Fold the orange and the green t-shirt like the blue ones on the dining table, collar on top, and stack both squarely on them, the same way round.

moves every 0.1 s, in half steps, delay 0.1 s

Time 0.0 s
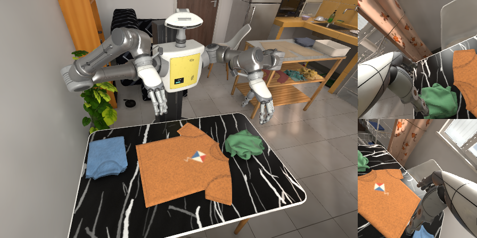C542 R480601389500600500549500413104t509490633i525612635m507613635r489613631e392592416 L585616395500600500451500587104t509510633i525388635m506387635r489387631e632589481

R500498503 L500498503
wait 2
Re497496500 L502500504e501500498
R500500503 Le501496498
Re495488503 Le501494498
Re495486503 Le501494498
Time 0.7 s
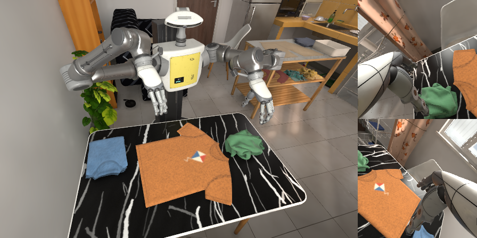C542 R480602389500600500549500413104t509490633i525612635m507613635r489613631e391591417 L585616395500600500451500587104t509510633i525388635m506387635r489387631e633588481

Re493484505 Le501492498
Re492482506 Le503492500
Re492480506 L500500503e503490500
Re492478506 Le503488500
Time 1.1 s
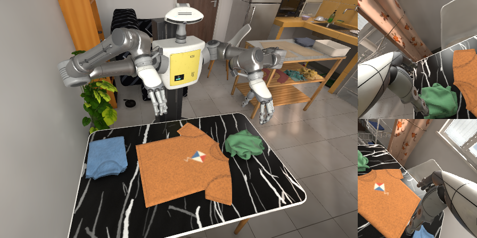C542 R480602389500600500549500413104t509490633i525612635m507613635r489613631e389587419 L585616395500600500451500587104t509510633i525388635m506387635r489387631e633586481

Re493480505 Le501490498
Re493480505 Le501492498
Re493480505 Le501490498
Re495480503 Le501490498
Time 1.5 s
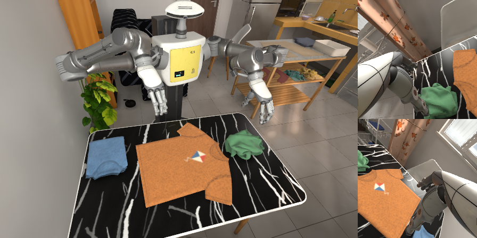C542 R480602389500600500549500413104t509490633i525612635m507613635r489613631e387582420 L585616395500600500451500587104t509510633i525388635m506387635r489387631e634584481

Re495478503 Le501488498
Re493476505 Le503486500
Re495478503 Le501488498
Re495478503 Le500488500
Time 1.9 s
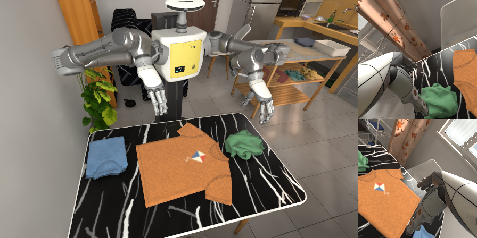C542 R480602389500600500549500413104t509490633i525612635m507613635r489613631e385576422 L585616395500600500451500587104t509510633i525388635m506387635r489387631e635580481

Re496480502 Le500488500
Re496480502 Le500486500
Re496478502 Le500486500
Re497478500 Le500486500
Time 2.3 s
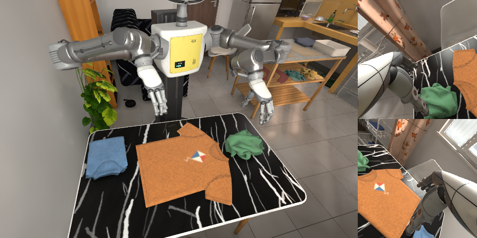C542 R480602389500600500549500413104t509490633i525612635m507613635r489613631e384571423 L585616395500600500451500587104t509510633i525388635m506387635r489387631e635577481

Re497478500 Le500484500
Re497478500 Le499484502
Re497478500 Le499486502
Re498480499 Le497484500
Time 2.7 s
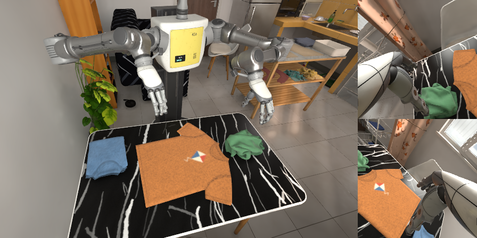C542 R480602389500600500549500413104t509490633i525612635m507613635r489613631e383565424 L585616395500600500451500587104t509510633i525388635m506387635r489387631e635574482

Re501486498 L500498503e497488500
Le497490497
R500496503e501492498 Le498492499
Re501490498 Le498492499
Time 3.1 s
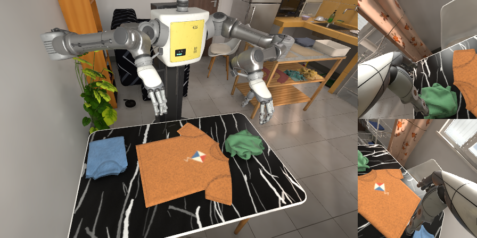C542 R480602389500600500549500413104t509490633i525612635m507613635r489613631e382561425 L585616395500600500451500587104t509510633i525388635m506387635r489387631e635570482

Re503494497 Le499496502
hold
L500496503
hold
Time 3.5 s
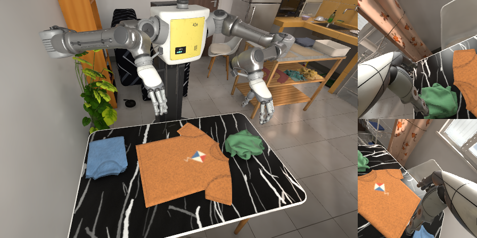C542 R480601389500600500549500413104t509490633i525612635m507613635r489613631e382559425 L585616395500600500451500587104t509510633i525388635m506387635r489387631e635569482

hold
hold
R502496504 L502498504
R506496505 L508498506 B500499499
R513498506 L512498510500498500500 B500497497
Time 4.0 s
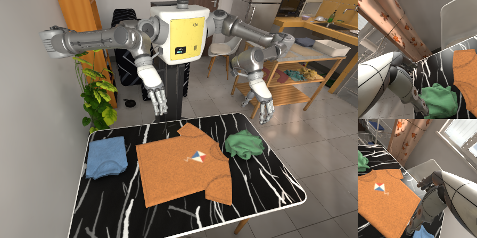C542 R480601389500600500549500413104t509490633i525612635m507613635r489613631e382559425 L585616395500600500451500587104t509510633i525388635m506387635r489387631e635569482

R519498505500498500500 L518498512 B499495495
R522498505500496500500 L523498513500498500500 B499494494
R528498507500496500500 L527496517500496500500 B499493492
R538498508500496500500 L535498524 B499491490
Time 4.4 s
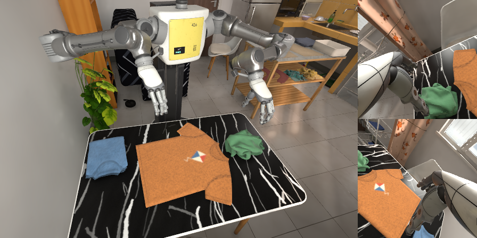C542 R481601389500600500549500413104t509490633i525612635m507613635r489613631e382563422 L586616395500600500451500587104t509510633i525388635m506387635r489387631e635569483

R543498507500496500500 L541500526500496500500e522496531 B498490489
R545498508500494500500 L547498525500494500500e525492536 B498489489
R548496511498494499500 L548496529500494500500e527492540 B498488487
R555496512498494499500 L551498532500494500500 B498486486
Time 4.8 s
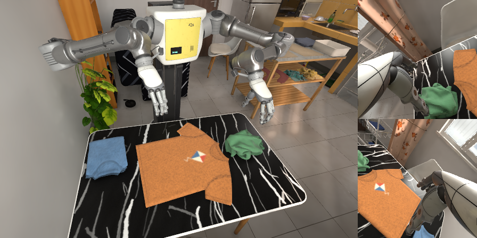C542 R481602389500600501549501413104t509490633i525612635m507613635r489613631e383569416 L586616395500600500451500587104t509510633i525388635m506387635r489387631e634568484

R558498511500494500500 L556498533500494500500 B498485485
R561498511500494500500 L557498534500494500500 B498485484
R564498511500494500500 L559498535500494500500 B498485483
R565498512500494500500 L563498536500494500500 B498484483
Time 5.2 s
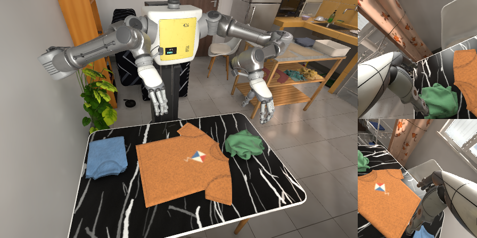C542 R481602389500600501549501413104t509490633i525612635m507613635r489613631e384574409 L586616395500600500451500587104t509510633i525388635m506387635r489387631e633568486

R565496512497492500500 L565498538500492500500e527484553 B498484483
R565496512498492499500 L562498538500492500500 B497484483
R565498512500492500500e575520466 L562498538500492500500 B497483483
R564498514500492500500 L562498538500492500500 B498483483
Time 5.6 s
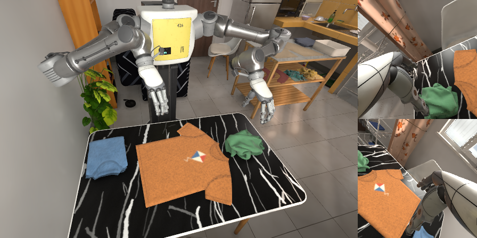C542 R481601388500600500549500413104t509490633i525612635m507613635r489613631e386577403 L586616395500600499451500587104t509510633i525388635m506387635r489387631e630565488

R562498512498494499500 L562498535500494500500 B498484483
R561498511498494499500 L560500534500494500500 B498485483
R558498511500494500500 L557498534501494498500 B498485484
R555498512500494500500 L553498533501494498500 B498486485
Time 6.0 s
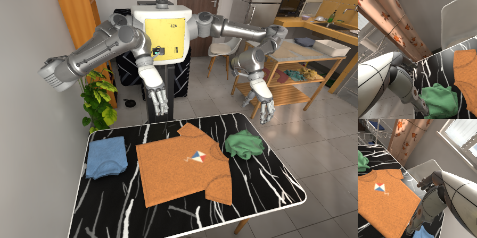C542 R481601388500600500549500413104t509490633i525612635m507613635r489613631e387579399 L586616395500600499451500587104t509510633i525388635m506387635r489387631e626563491

R552498509498494499500 L548498529500494500500 B498487486
R548498508498494499500e550510487 L547498528500494500500 B498488487
R542498509501494498500 L544498525500494500500 B498488488
R538498508501496498500 L536496522500496500500 B498490490
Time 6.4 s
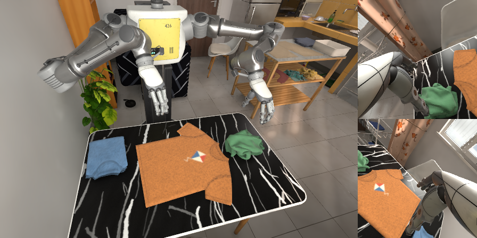C542 R481601389499600500549500413104t509490633i525612635m507613635r489613631e388580397 L586616395500600500451500587104t509510633i525388635m506387635r489387631e622560494

R532498505498496499500 L530496520500496500500 B499492491
R528498507 L527498517e503484518 B499493492
R522498505500498500500 L520500514500498500500e501488511 B499494494
R515498504 L514498511 B499495496
